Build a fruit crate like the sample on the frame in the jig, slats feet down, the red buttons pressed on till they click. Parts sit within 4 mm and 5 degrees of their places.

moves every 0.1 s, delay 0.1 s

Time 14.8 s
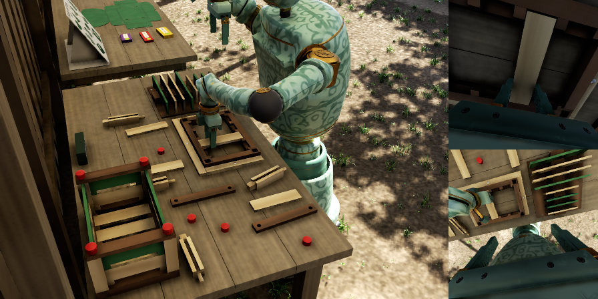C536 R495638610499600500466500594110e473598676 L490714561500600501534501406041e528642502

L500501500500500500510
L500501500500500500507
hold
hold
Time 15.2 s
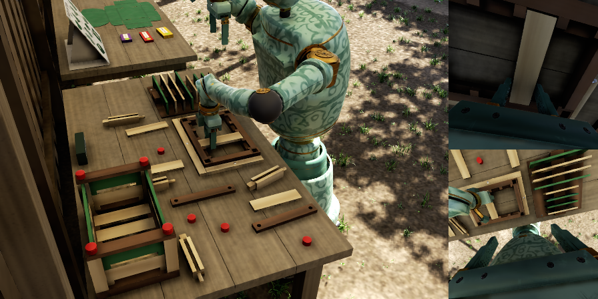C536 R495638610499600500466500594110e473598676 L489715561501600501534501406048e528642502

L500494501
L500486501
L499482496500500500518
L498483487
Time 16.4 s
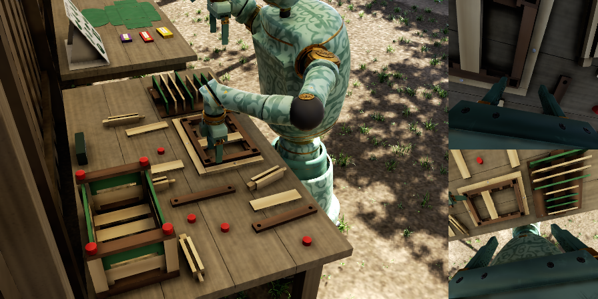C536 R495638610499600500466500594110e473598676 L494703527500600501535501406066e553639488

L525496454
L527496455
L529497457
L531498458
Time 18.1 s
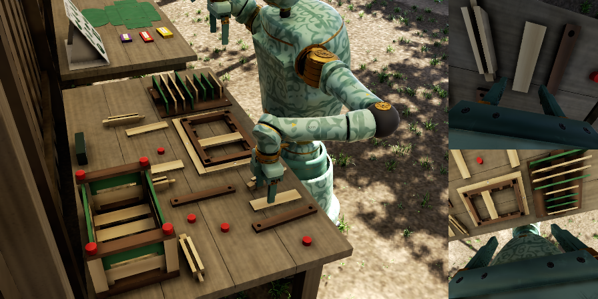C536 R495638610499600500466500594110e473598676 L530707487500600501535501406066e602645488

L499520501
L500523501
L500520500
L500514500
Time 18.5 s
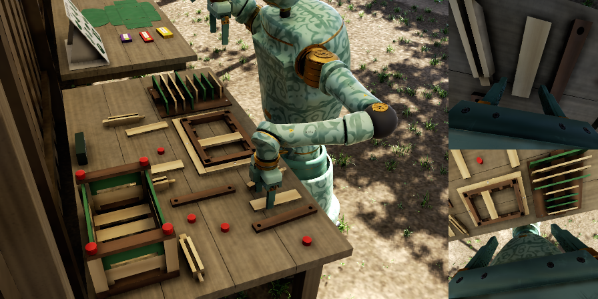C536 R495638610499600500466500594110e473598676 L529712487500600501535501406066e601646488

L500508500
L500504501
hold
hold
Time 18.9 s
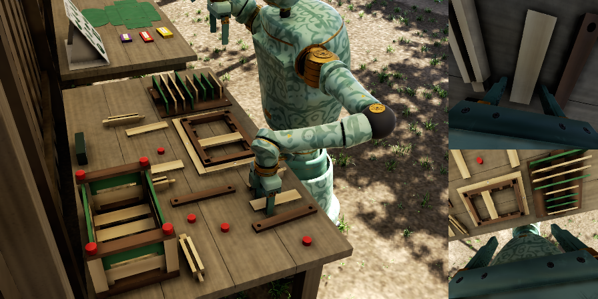C536 R495638610499600500466500594110e473598676 L529718487500600501536501407065e600646488

L501501500
L501501500500500500460
L501501500500500500460
L501501500500500500460
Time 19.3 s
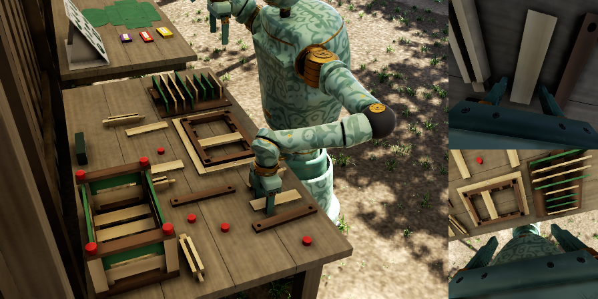C536 R495638610499600500466500594110e473598676 L529718487500600501535501407063e600646488

L500501500500500500490
L500499500500500500490
L500492500500500500490
L499481502
L496469509
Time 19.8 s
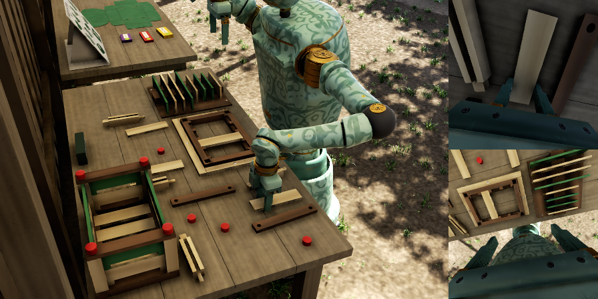C536 R495638609499600500466500594110e473598676 L529717487500600501535501406041e600646488

L491464517
L484468528
L478476537
L474484542e466493492
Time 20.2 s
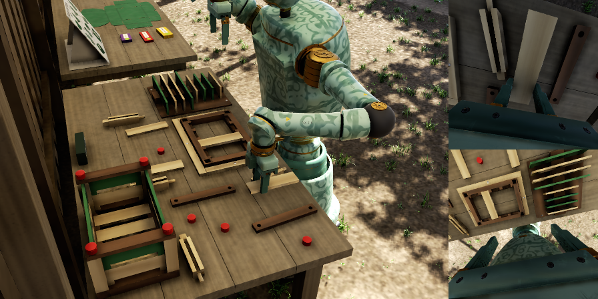C536 R495638610499600500466500594110e473598676 L527705492499600500536501407041e598645487

L473489544e461490493
L474493544e458490496
L474497544e457491498
L473499545e452491502
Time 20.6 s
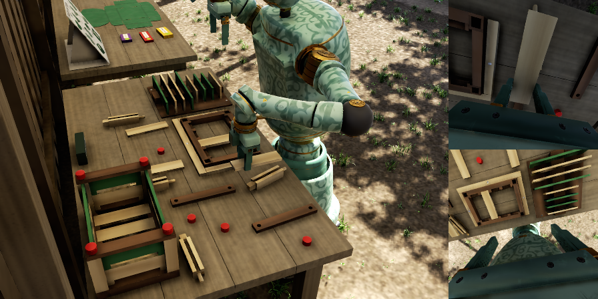C536 R495638610499600500466500594110e473598676 L514698513500600500535500406041e581641484

L473501545e450493505
L474504545e450493509
L474507544
L476511540
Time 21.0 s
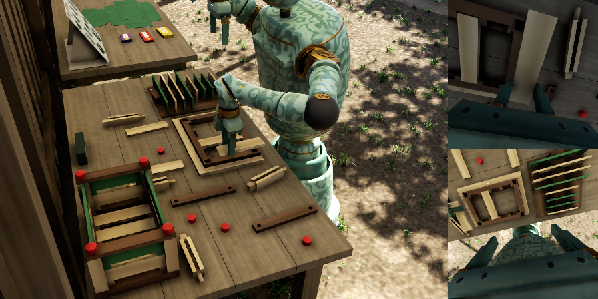C536 R495638610499600500466500594110e473598676 L505699530501600500535500407041e559638487

L480515534
L487517522
L494517510
L498513502500499501500
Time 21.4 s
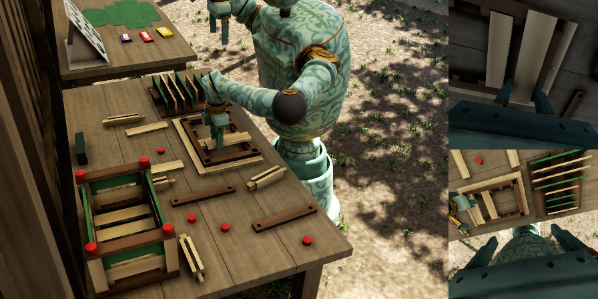C536 R495638610499600500466500594110e473598676 L495705546501600501535500406041e542639493

L500508500
hold
hold
hold
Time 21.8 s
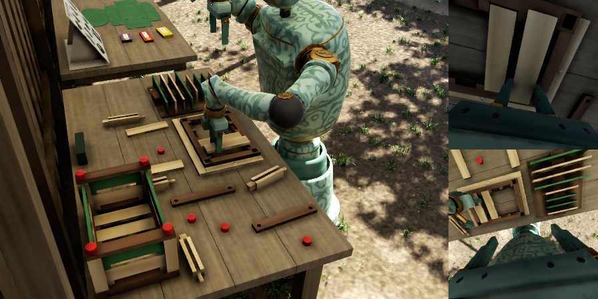C536 R495638610499600500466500594110e473598676 L494709547500600501536501407041e541641493

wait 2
L499500500500501502500
L498501499499502504500
L499502499498501505500
L500503501498500504500
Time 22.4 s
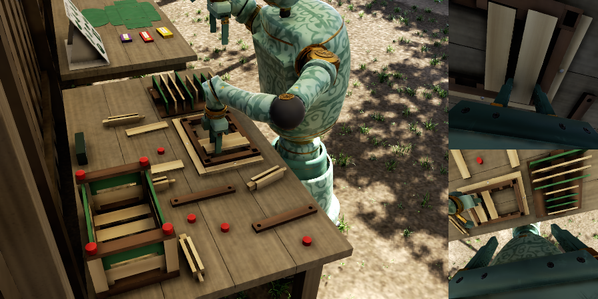C536 R495638610499600500466500594110e473598676 L494709547498600500535501406041e542642493

L502503502
L504503502
L504504501501500498500
L502506500502500496500
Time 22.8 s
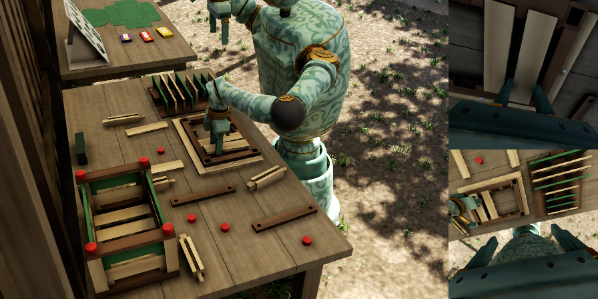C536 R495638610499600500466500594110e473598676 L494711547494600498535501406041e543643492

L499507500502501496500
L497507499501501497500
L498504499501500498500
hold
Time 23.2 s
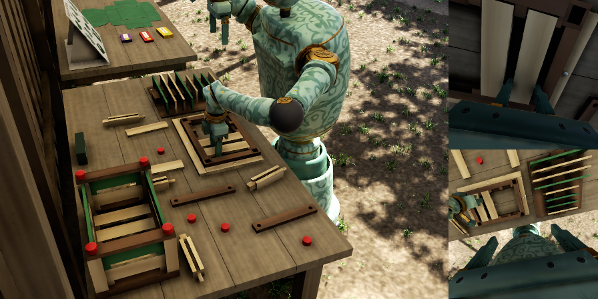C536 R495638610499600500466500594110e473598676 L494713547499600501534501406041e541644493

hold
L500500500500500500510
L500500500500500500507
L500498500
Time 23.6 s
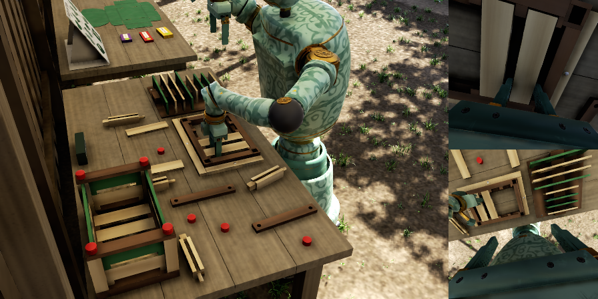C536 R495638610499600500466500594110e473598676 L494714547500600501535501406051e541645493

L500490500
L499480500500500500518
L491473497
L481471493
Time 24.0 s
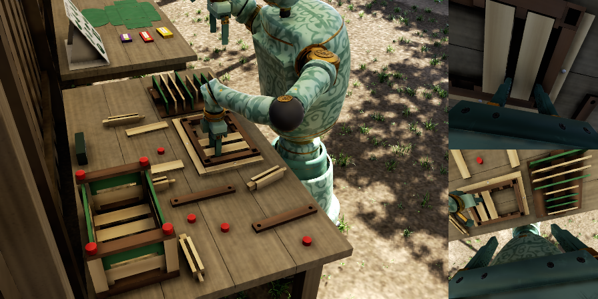C536 R495638610499600500466500594110e473598676 L493710547500600501535501406053e541642493

L468474488
L458480484
L453486481
L452490480
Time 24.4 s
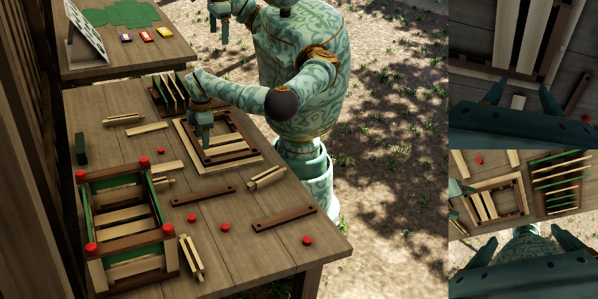C536 R495638610499600500466500594110e473598676 L480700542501600502534501406066e537637496

L452494481499501501500
L451496481e473500522
L451499480
L452502480
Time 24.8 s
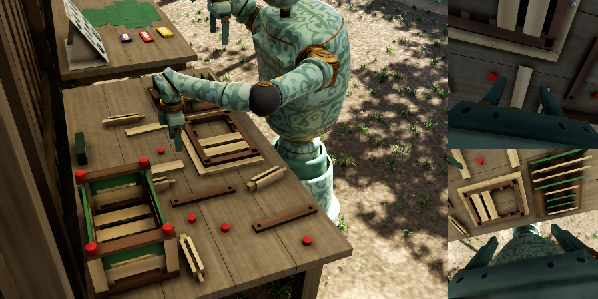C536 R495638610499600500466500594110e473598676 L459697533501600502534501406066e525638504

L458510483
L466517487
L480520492
L492519496
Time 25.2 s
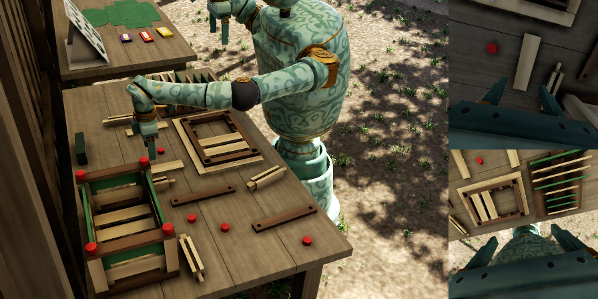C536 R495638610499600500466500594110e473598676 L441700526501600502534501406066e512643519

L499515499
L500509500
hold
hold
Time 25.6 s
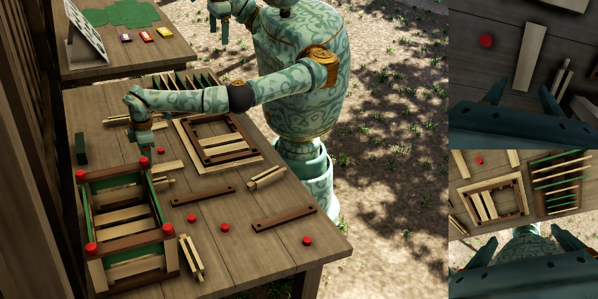C536 R495638610499600500466500594110e473598676 L438707525500600501534501406066e511647521

hold
hold
R493495499500500500460 L500510501
R483490497500500500460 L499520501500501500500
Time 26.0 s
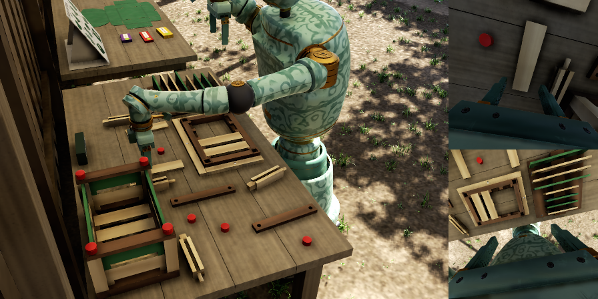C536 R495638610499600500466500594110e473598676 L438707525500600501534501406066e511647521

R469490493500499500471 L500524500
R457493489 L500521501
R451497487500499500500 L500515500
R448502486 L500509500
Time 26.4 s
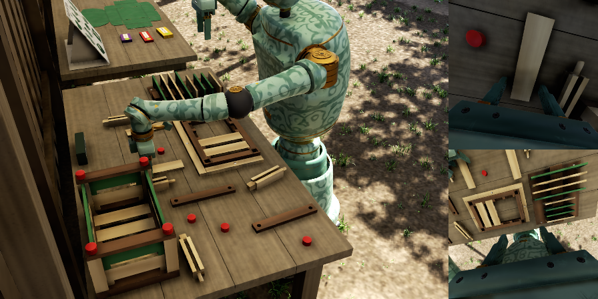C536 R482634607500600500466500594066e474597676 L438716526500600501533501406066e510652523

R449507485499499501500
R450512484499498501500 L501500501500500500460
R452520484 L501500500500500500460
R457529484500499501500 L500500500500500500460
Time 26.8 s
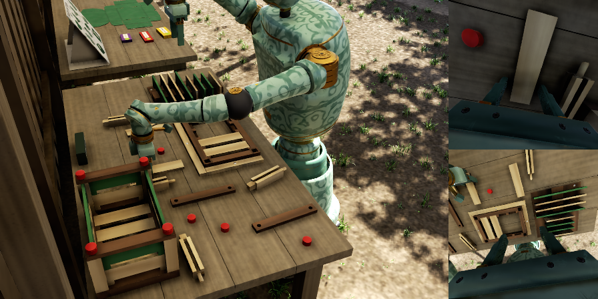C536 R457638600500600500464500593066e472599670 L438719526500600501533501406048e510653523

R465538486500499501500 L500500500500500500460
R472545488 L500499500
R479550491499499501500 L501491500
R485553493499498501500 L502481501
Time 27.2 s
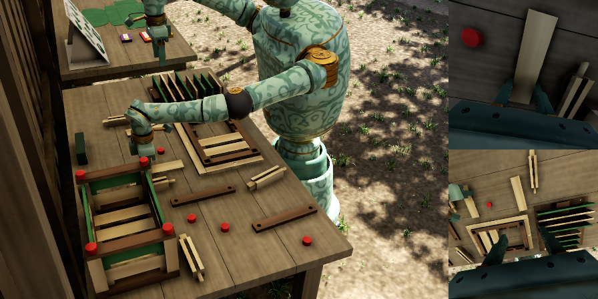C536 R443655595500600501462499593066e468608662 L438718526500600501533501406041e510653524

R490553495 L507470507e505480488
R493553496500499501500 L512464514e509475484
R495554498 L521467522
R496554499500499500500 L529475530500499499500
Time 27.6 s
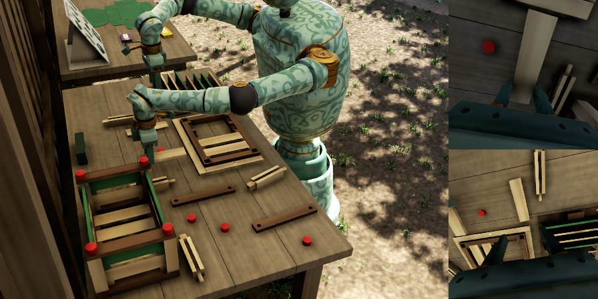C536 R439676593499600501460499592066e463621661 L440707528499600501533501406041e513646518

R498551499 L533483535
R499546499 L534489537501499499500
R500535500499499501500e496525500 L535493538
R500525501 L536496539e507487494
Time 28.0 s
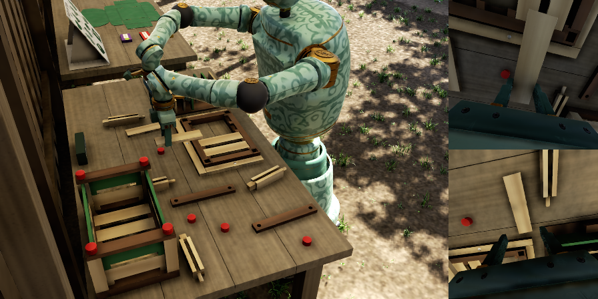C536 R437701592500600501459499591066e460634660 L456699544499600501534501406041e519639510

R500515501 L536499539500499499500
R500508500 L536501539
L535504539501499499500
L534508538
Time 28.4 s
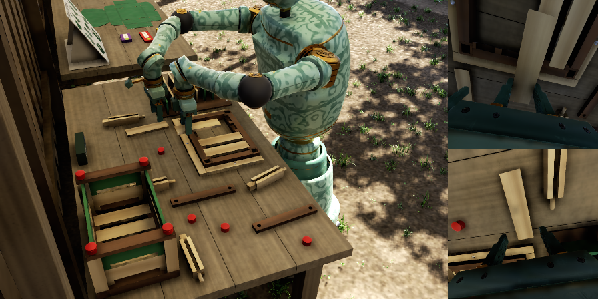C536 R437707592499600500458499591066e459640660 L469699559500600500535500406041e521635509

L531512535
L526515529
L517517519
L508516508
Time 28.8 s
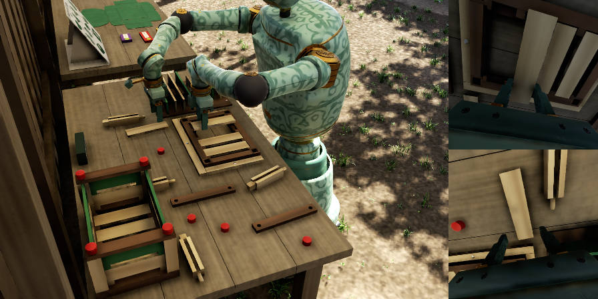C536 R437707592499600500459499591066e459640660 L483704574500600501536501407041e519635511

L504512503
L501507501
R501500501
hold
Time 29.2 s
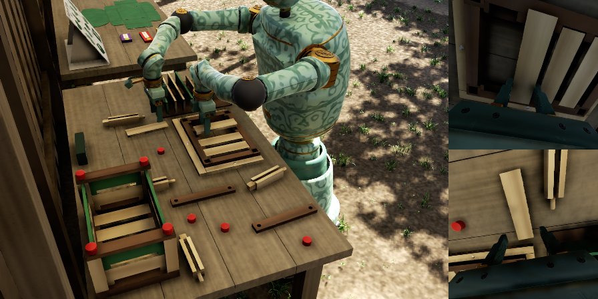C536 R437707592499600500459499591066e459640660 L484709575501600501536501407041e518639512

hold
L501500500
hold
hold
hold
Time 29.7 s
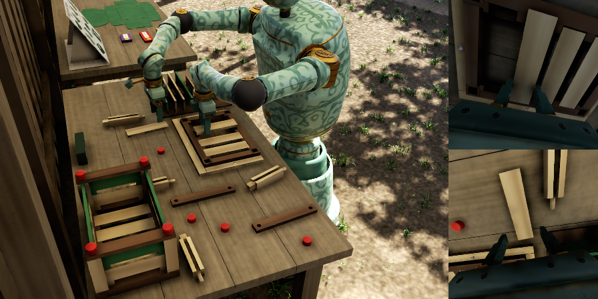C536 R437707592499600500459499591066e459640661 L484709575501600501536501407041e518639512

R501498500
hold
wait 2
L499500500499500502500
L498500499498501504500
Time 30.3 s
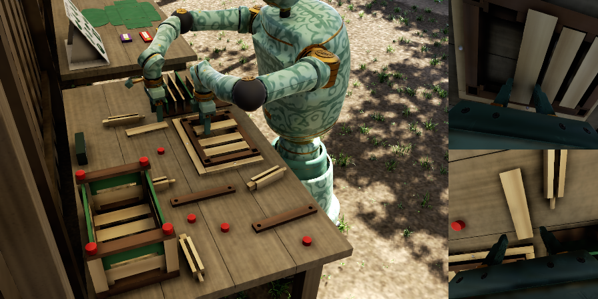C536 R437707592499600500459499591066e459640661 L484709575501600501536501407041e518639512

L498502500498501505500
L500504500499501504500
L503504501
L505503501
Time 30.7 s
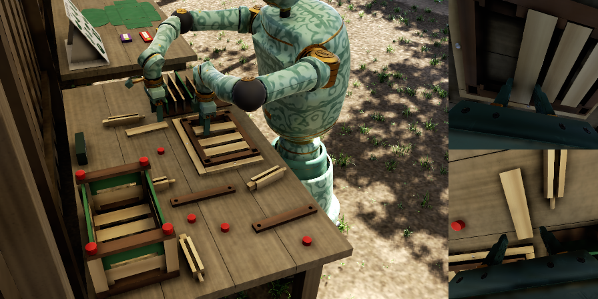C536 R437707592499600500459499591066e459640661 L484710575495600499535501406041e518639512

L504504501500500498500
L502505501501500496500
L499507500502500496500
L498507499502500497500
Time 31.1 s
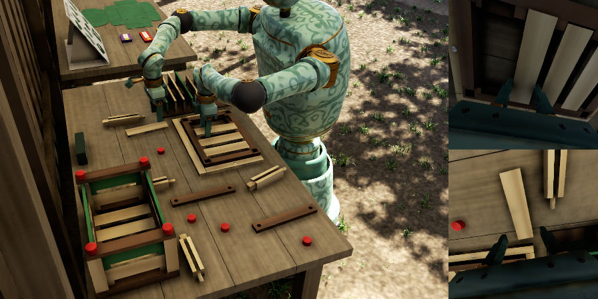C536 R437707592499600500459499591066e459640661 L485712575496600499534501406041e518641512

L498504499501500498500
L499501500
hold
hold
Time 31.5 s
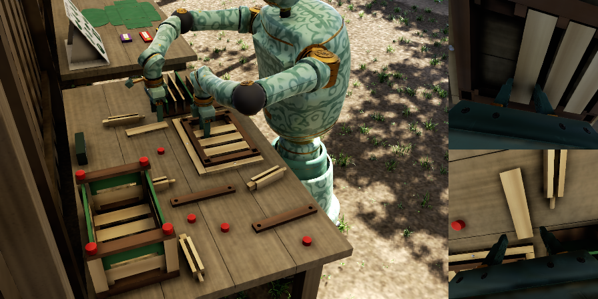C536 R437707592499600500459499591066e459640660 L484714575501600501535501406041e517642512

R500510500 L500501500500500500510
R499520500500501500500 L500501500500500500507
R499523500
R500519501 L500498500
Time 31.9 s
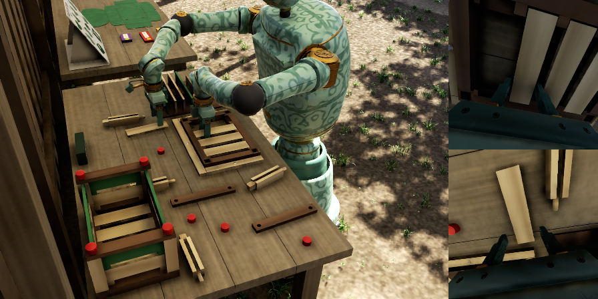C536 R437712592499600500459500591066e459642660 L484715575501600501535501406048e517642512

R501513501 L501489501
R500509500 L501479499500499500506
R500504500 L500472491501495499500
R501500500500500500460 L500471482502490498500
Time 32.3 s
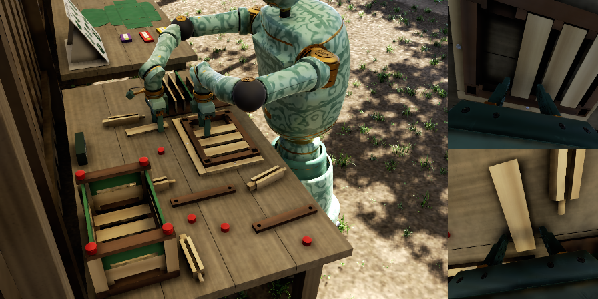C536 R437718593499600500459499591066e459646659 L484710575501600501535501406054e518639512

R501499500500500500460 L500478472504486497500
R500499500500500500460 L500487465505483496500
R500499500500500500490 L499492461505482496500
R501498500500500500490 L499495461504482497500
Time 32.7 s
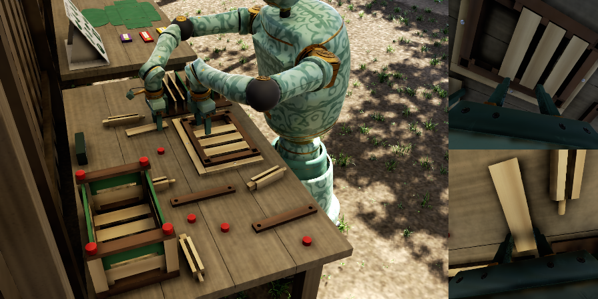C536 R437718593499600500459500591041e459647659 L484701563504600507553504415054e526635504

R501490500500500500490 L499498462505482497500e527500481
R502479500 L499499462505482498500
R509468501 L499499461505482498500
R520463502 L499500463505483498500
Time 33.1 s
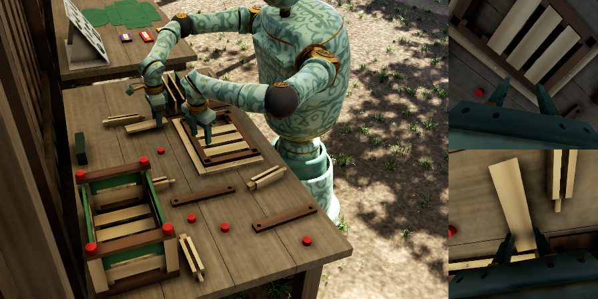C536 R438712592499600500459500591041e459644660 L482700545505598517576507436054e538635496

R533467502501501500500 L499500469504487499500
R544476503 L500500477502491500500
R550484504500501500500 L500499484
R552490504500501499500 L500499491500499500500
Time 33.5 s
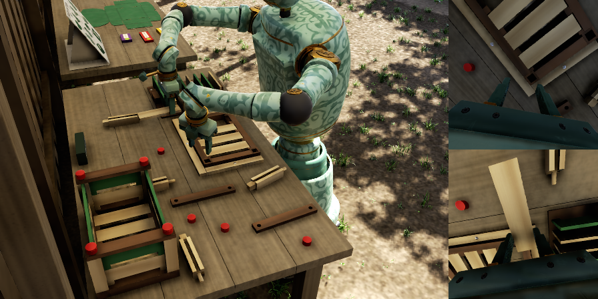C536 R453700593498600500460499592041e459635664 L482700532503597523586509451054e546637491

R553495504500502499500e500501499
R554499503e500505496
R554503503500501500500e500508492
R553507503e501508487
